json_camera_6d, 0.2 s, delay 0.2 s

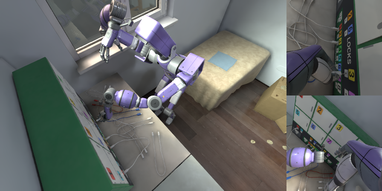R -165 -231 779, 7 54 84, -66 66 -36, 96, tips 15 -12 123, 21 106 124, 4 106 125, -13 107 122. L -314 167 973, -80 44 40, -56 -80 -24, 0, tips 14 -38 124, 16 -58 125, 6 -45 63, -10 -42 56. Base. Camera 1006, -7 -54 -84
{"right": {"position": [-0.165, -0.231, 0.779], "rotation": [0.746, 0.528, -0.405, -0.661, 0.655, -0.364], "gripper": 0.096, "thumb": [0.015, -0.012, 0.123], "index": [0.021, 0.106, 0.124], "middle": [0.004, 0.106, 0.125], "ring": [-0.013, 0.107, 0.122]}, "left": {"position": [-0.314, 0.167, 0.973], "rotation": [-0.215, 0.413, -0.885, -0.556, -0.797, -0.236], "gripper": 0.000, "thumb": [0.014, -0.038, 0.124], "index": [0.016, -0.058, 0.125], "middle": [0.006, -0.045, 0.063], "ring": [-0.010, -0.042, 0.056]}, "base": [0.000, 0.000, 0.000]}

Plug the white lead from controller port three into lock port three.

{"right": {"position": [-0.165, -0.231, 0.779], "rotation": [0.746, 0.528, -0.405, -0.662, 0.655, -0.365], "gripper": 0.096, "thumb": [0.015, -0.012, 0.123], "index": [0.021, 0.106, 0.124], "middle": [0.004, 0.106, 0.125], "ring": [-0.013, 0.107, 0.122]}, "left": {"position": [-0.318, 0.171, 0.973], "rotation": [-0.214, 0.413, -0.885, -0.556, -0.797, -0.237], "gripper": 0.000, "thumb": [0.019, -0.070, 0.108], "index": [0.023, -0.026, 0.108], "middle": [0.006, -0.045, 0.063], "ring": [-0.010, -0.042, 0.056]}, "base": [0.000, 0.000, 0.000]}
